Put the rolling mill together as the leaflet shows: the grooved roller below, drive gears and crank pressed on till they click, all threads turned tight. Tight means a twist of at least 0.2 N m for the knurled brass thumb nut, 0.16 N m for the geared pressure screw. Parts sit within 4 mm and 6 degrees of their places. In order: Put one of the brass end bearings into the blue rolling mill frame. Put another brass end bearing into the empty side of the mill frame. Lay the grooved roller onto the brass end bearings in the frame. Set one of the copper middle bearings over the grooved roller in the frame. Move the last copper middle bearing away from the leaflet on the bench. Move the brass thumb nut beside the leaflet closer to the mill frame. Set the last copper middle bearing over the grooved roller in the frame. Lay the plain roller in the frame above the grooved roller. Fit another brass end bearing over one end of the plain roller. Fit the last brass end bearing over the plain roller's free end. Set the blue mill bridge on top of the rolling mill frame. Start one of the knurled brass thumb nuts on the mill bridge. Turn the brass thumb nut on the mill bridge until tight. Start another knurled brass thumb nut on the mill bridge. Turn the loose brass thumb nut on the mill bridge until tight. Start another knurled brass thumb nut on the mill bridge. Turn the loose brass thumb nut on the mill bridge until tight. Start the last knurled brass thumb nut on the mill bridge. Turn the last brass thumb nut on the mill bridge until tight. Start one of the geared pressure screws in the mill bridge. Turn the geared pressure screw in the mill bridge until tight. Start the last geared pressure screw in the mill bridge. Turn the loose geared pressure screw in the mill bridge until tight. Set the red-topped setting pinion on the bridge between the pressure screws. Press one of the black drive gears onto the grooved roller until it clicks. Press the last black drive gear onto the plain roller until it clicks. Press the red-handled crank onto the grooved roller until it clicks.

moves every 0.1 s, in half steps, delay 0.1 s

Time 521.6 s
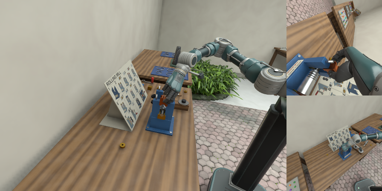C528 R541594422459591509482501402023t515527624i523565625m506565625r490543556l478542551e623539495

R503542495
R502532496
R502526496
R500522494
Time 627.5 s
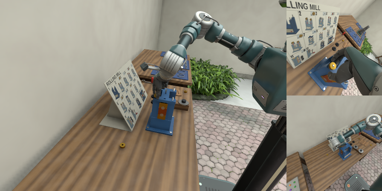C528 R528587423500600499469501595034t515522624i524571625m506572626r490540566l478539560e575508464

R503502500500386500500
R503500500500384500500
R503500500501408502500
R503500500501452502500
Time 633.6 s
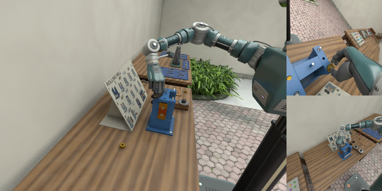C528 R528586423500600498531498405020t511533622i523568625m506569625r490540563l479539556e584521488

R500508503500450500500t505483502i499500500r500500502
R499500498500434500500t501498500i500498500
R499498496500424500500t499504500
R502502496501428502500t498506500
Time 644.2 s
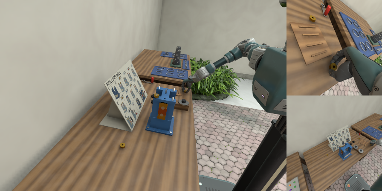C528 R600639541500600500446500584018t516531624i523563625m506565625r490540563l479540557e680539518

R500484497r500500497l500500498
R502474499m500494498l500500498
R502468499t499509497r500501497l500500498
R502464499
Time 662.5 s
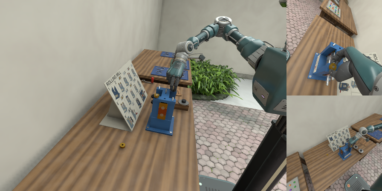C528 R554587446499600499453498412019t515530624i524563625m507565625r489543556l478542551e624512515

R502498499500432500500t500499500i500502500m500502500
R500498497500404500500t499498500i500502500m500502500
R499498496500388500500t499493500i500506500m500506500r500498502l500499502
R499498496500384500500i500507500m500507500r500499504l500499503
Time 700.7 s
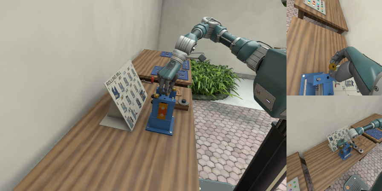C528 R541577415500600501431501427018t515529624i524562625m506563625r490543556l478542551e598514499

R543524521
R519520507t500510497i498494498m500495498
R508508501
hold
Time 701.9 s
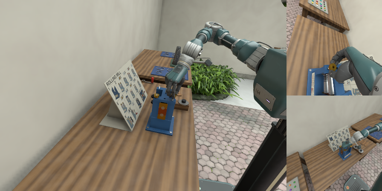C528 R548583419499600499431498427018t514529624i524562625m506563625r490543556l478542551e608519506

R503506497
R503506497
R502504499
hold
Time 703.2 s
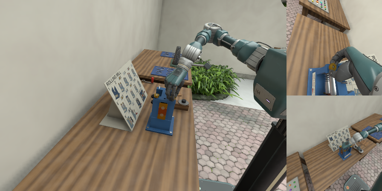C528 R548587419498600499431498428017t514530624i524561625m506563625r490543556l478541551e607521506

R503500497499520498500t504532487i497484494m499485493
R503500497499536498500t504531487e496494495
R503500497500554497500t505529489i497486495m500486494
R502500496502574499500t505527490e470504487
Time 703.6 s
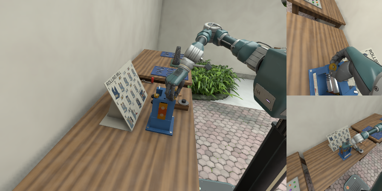C528 R549587419500600498419498441016t513530624i524561625m506563625r490543556l478542551e606521506

R502500496500588500500t505525491i498487496m499487495
R502498496501600502500t505524491i498488496m499488495
R503498495500608500500t505523492i498489496e413482430
R503498495500612500500t505521493m500489496
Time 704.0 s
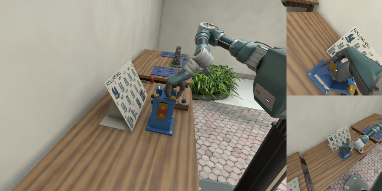C528 R548587419500600498400500500016t513530624i525561626m506563625r490543556l478542551e597521500

R503496495500612500500
R503496495502612499500e423486405
R502496493502612499500t505520493e439454399
R502496493502612499500e459422395
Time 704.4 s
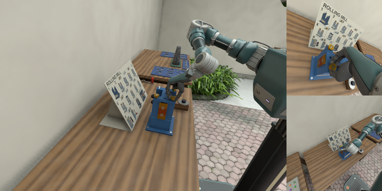C528 R548587419500600497437502578017t513530624i525561626m506563625r490543556l478542551e577515478

R502496493502612499500t506521493m500488495e471436409
R502496493500612497500t506523492i497487495m500487494e481456426
R500496494499612498500e485482449
R500496494499612498500
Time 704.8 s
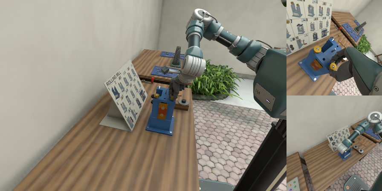C528 R548588420500600498500502600017t515531624i525562626m506564625r490543556l478542551e573506465

R500496494499612498500i497485495m499486494
R499496496497612500500
R499496496497612500500i496485495e500518518
R500496497497612500500t503522492
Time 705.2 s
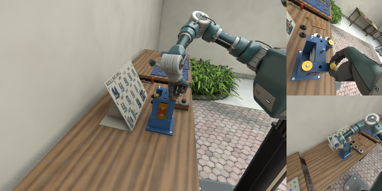C528 R548588420499600499571501571016t516531624i525562626m505563625r490543556l478542551e571509462

R502496496497612500500
R502498496497614500500
R500498497497614500500
R502498499497612500500t501522492m501489495
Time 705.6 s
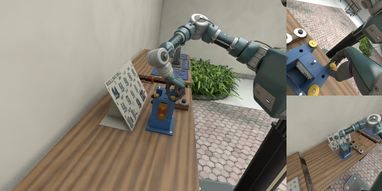C528 R548587420500600499600500499016t517531624i524563626m505562625r490543556l478542551e573511470

R503498497497612500500
R503498497500612500500t500521493i498486495
R504498499500612500500t499515496i498489497m500492497
R504500499500610500500t500517494i498489496
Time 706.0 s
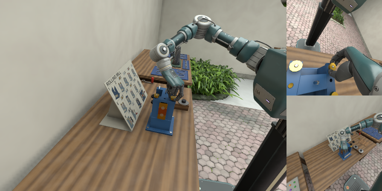C528 R548587420500600499570499429017t516530624i525562626m506562625r490543556l478542551e583512484

R504500499500610500500t501520493i497489496m499490496e576502569
R503500500500612500500t503522493i497488496e575506562
R503500500500612500500t504524492m500489495
R504500499500580500500t505525491i497486495m500487494
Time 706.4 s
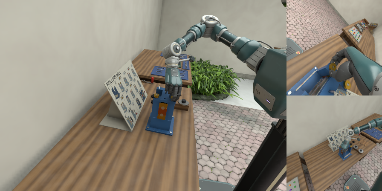C528 R548587420500600498499498400017t514530624i524561626m506563625r490543556l478542551e597512497

R503500497500538500500t504524491
hold
R504500499501500502500t504523492i498487495m500488495
Rt503516495i498490496m500491496
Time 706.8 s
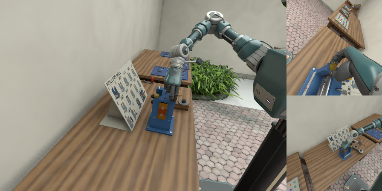C528 R548587420500600497473497404017t514530624i524561626m506563625r490543556l478542551e603507499

Rt503514496i498491497m500492497
R504500499502498499500t501507499i499496499m500496499
R503500500502496499500t500501500i500500501m500499500e498514504
R503500497500484500500t500499500i500501500m500501500e495530510
R504500499501470502500t500499500i500501500m500502500
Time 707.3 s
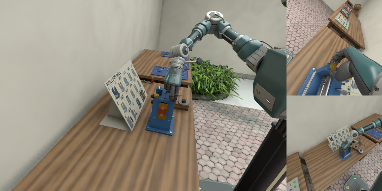C528 R548587420500600498474498404019t514529625i524562626m506564626r490543556l478542551e603507499

R502502499501442502500t500498499i499502499m500502499
R500500497501410502500t500497499i499504499m500503499
R497498497500390500500t501494500i499509499m500506499r500500503l500498504
R497496497500386500500i500507500r500499504l500499503
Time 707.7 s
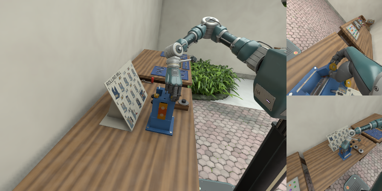C528 R548587420499600499512499401024t514527624i524565626m506567625r490543556l478542551e597515498

R499496496500386500500m501503500r500498507l501498506
R499496496500386500500r500499504l500499502
R500496497500386500500i500499500r499501504l501498503
R500498497501386502500i500499500r500500502l500499503e443486420
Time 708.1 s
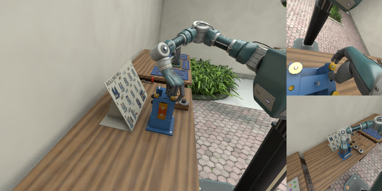C528 R548587420499600498580499439034t515522624i523572625m506572625r490541562l479540556e582519486

R502498496501384502500r500500502l500500504
R500496494503384503500l500500502
R502498496504386502500r500499501l500500501
R502498496503386503500r500499501
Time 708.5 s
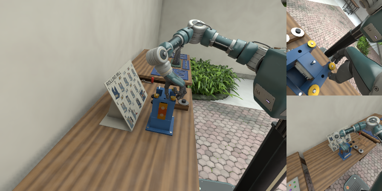C528 R548587419500600497599501516034t515522624i523571625m507572625r490541564l478539559e573518472

R502498496501386502500r500499501
R503498497501386502500r500500501
R503498497501388502500r500500501
R503498497501388502500
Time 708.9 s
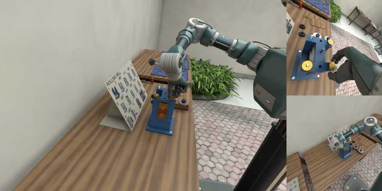C528 R548587419500600498557502582034t515522624i523571625m507572625r490540565l478539559e570515465

R503498497501386502500
R503500497501386502500e522478528
R503500497501388502500
R504500499501388502500
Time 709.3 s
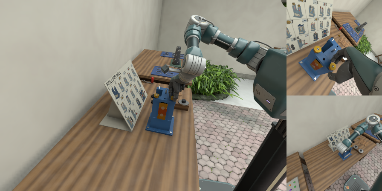C528 R548587419500600498470502595034t515522624i523571625m507572625r490540566l478539559e574511471

R504502499500386500500
R503502500500386500500e566502588
R503500500501386502500
R503500500501386502500
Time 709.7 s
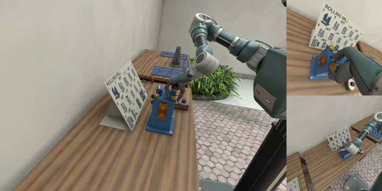C528 R549587419500600498416501553034t515522624i523571625m507572625r490540566l478539559e583510483

R503502500500390500500e593524589
R501502502500396500500
R500502500500406500500
R498502501500418500500
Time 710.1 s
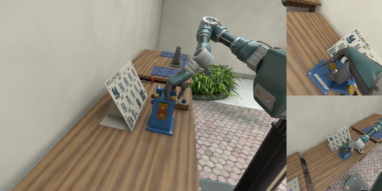C528 R549587419500600499402500479034t515522624i523571625m507572625r490540566l478539559e600514500

R500502500499426498500e534498518
R500500500497436500500
R499498498498462501500
R499500498498486501500
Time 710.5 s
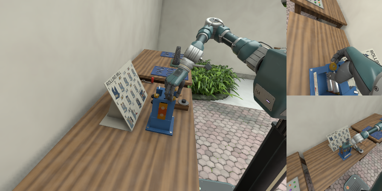C528 R549587420500600498429499429034t515522624i523571625m507572625r490540566l478539559e607514504

hold
R503500497
Rt500503500i500496500m500497500
Rt500509500i500491500m500492500
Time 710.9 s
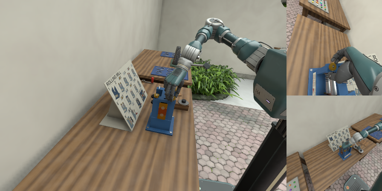C528 R549587420500600498431498428034t515522624i523571625m507572625r490540566l478539559e607515504

Rt500502500i500499500m499500500
R500498497500504500500t501513497i499494498m499495498r500500499l501500499
R502498499502512499500t503525491i498488496m499488496r500500497l501500497
R503498497502528499500t505538483i498480493m499480492
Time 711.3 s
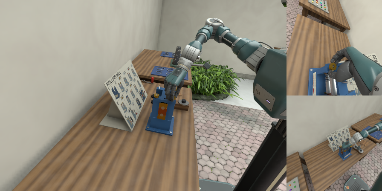C528 R549587420500600498430498428024t515528624i523566625m506568625r490540566l478539559e607515504

R502498496501546502500t504531486i498483494m500485494r500500497
R502498496501568502500t503527489i498485495m500487495r500500497l501501497e479526497
R500498494500584500500t503527488
R500498494498600501500t504531486i497483494m500485494r500500497
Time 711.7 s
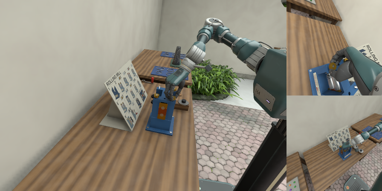C528 R549587420500600499412499452016t515532623i524564625m506564624r490540562l479539556e605516504

R499496493500608500500t505535483i497481493m500484493r500500497l500500498
R499496493500612500500m500483492l500500498
R499496493500614500500t507536482r500501497e410480409
R500494494501614502500t509535483i496483494l500501499
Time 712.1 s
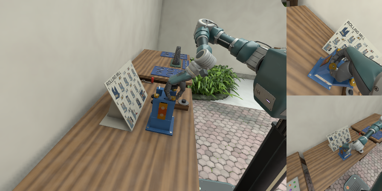C528 R549588419500600497403501522016t512532623i525562625m506564624r491540559l479540553e590516493

R500494494502614499500e433478405
R500494494502614499500t510533485i496485494m499484493r499501499l500501499e450458403
R499494496502614499500t509531486m499485493l500501499e466448410
R499494496502614499500t508530486i497485494r499501499e478456423
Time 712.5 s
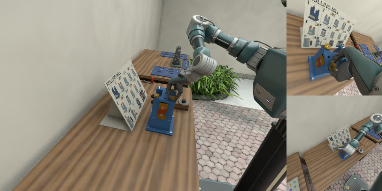C528 R548588419500600498448502585016t513532623i524563625m506564624r490541557l479541552e576511474

R499494496499614498500t508529487r500501499e484474442
R499494496499614498500
R497494497499614498500t507530486i498483493r500501499
R497494497499616498500e493520504
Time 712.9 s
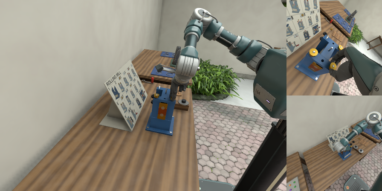C528 R548588419499600499524502597017t515532623i523564625m506564625r490542556l478542551e572506461

R499494498497616500500t506531486i497482493m500484493
R499494498497614500500t506532485i496482493m500484492
R500496500497614500500
R500496500499614498500
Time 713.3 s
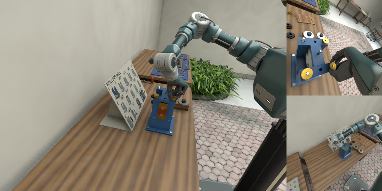C528 R548588419499600499586501550016t516533623i524564625m506564624r490543556l478542551e571510464

R502496499499616498500t506533484i497481492
R503496500497616500500m499483492
R503496500498616501500
R504496499497614500500i496481493
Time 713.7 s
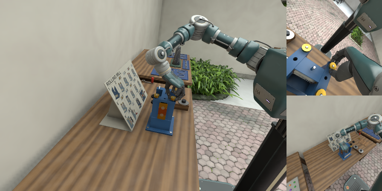C528 R547588420500600499596500473016t516532623i525563625m506564624r490543556l478542551e576513476

R504496499497614500500
R504498499497616500500
R504498499500616500500e577502570
R506498498500616500500e579508566
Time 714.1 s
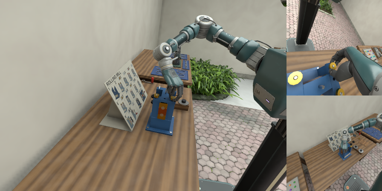C528 R548588420500600499539499408016t516532623i525563625m506564624r490543556l478542551e593512494

R504498499498614501500
R505498496496584501500
R505498496497540500500t506532485m500485493
hold
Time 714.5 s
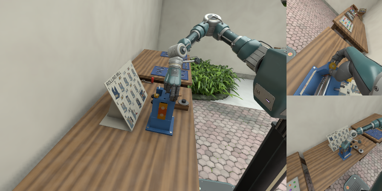C528 R548587420500600498478498402016t516532623i525563625m506564624r490543556l478542551e602509500

R502498496500502500500
hold
Rt506531486i496483493
Rt505528488i497484494m499487494
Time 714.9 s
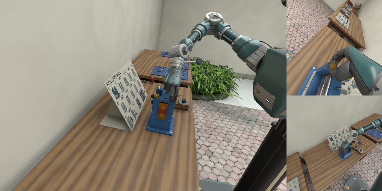C528 R548587420500600498473498404016t516532623i525563625m506564624r490543556l478542551e603508500

R503498497498498501500t502513496i498493498m500494498e502512506
R503498497500496500500t499500500i501500500m501500500e502518509
R503498497500486500500t500499500i500501500m501501500e498530510
R502498496500472500500t500499500i500501500m500501500
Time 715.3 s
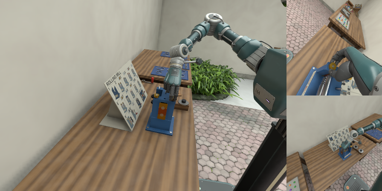C528 R548587420500600498474498403018t516531624i524564625m506565625r490543556l478542551e603509500

R502498499498442501500t500499500i500502500m500502500
R500498497498412501500t500497500i500504500m500503500
R499498496498392501500t500492500i500506500m500507500r500498504l500500503
R498498494500386500500t500493500i499504500r500499503l500499503
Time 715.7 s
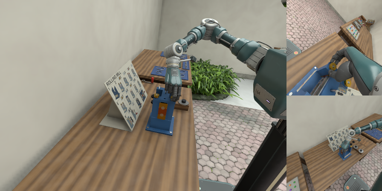C528 R548587420499600498512498401023t516529624i525567625m506568625r490543556l478542551e597517499

R499496496500384500500t500496500m500503500r500498507l501498506
R500496497500384500500i499501500m500499500r500499504l500499504
R500496497501386502500l500500503e434496422
R500498497501386502500r500500502l500500502e443484420
